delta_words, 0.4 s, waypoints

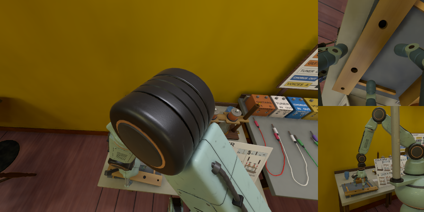R -127 710 143, 0 100 1, 18 -1 98, 81, tips 0 -48 146, 42 24 146, -42 24 146. Base. Head 6 52. Camera 1516, 0 79 61, 100 0 0

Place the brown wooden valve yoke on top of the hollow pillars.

R down 40 away 1 tipaway 0 open 1t500499500i500500500m500500500 B500500500
